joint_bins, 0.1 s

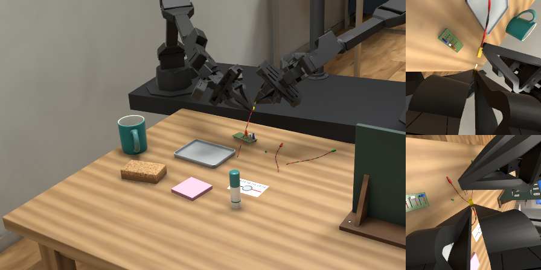R joints 41 32 75 53 40 22, 456 20 128, 12 80 -59, 15 58 80, 6. L joints 37 25 83 54 55 -156, 412 32 136, -9 -77 -63, 27 -63 73, 4. Camera 1861 679 791, -78 -45 -43, -47 88 -7

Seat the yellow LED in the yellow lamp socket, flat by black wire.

128 128 128 127 128 129 0 127 128 130 133 127 123 0
